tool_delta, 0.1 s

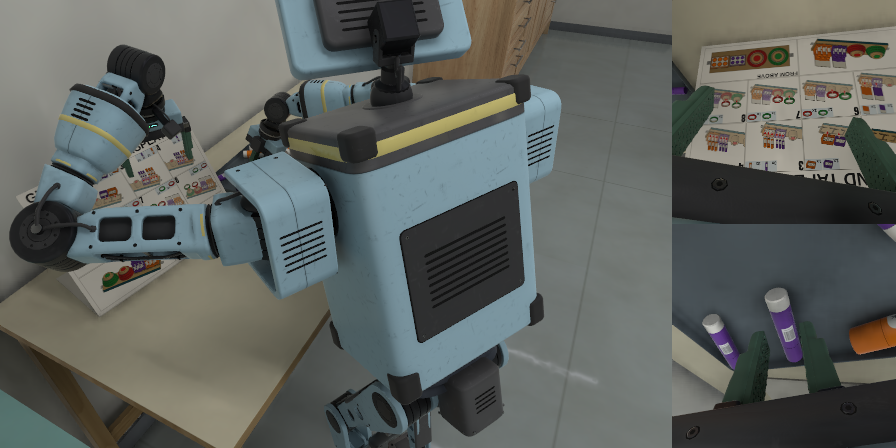R -254 784 1199, -42 90 -8, 72 28 -64, 27. L -372 527 846, -11 98 16, -85 -1 -53, 110. Base. Camera 833, -2 64 77, 100 3 0

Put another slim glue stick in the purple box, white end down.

R504500517500500500500 L500500500 B500500500
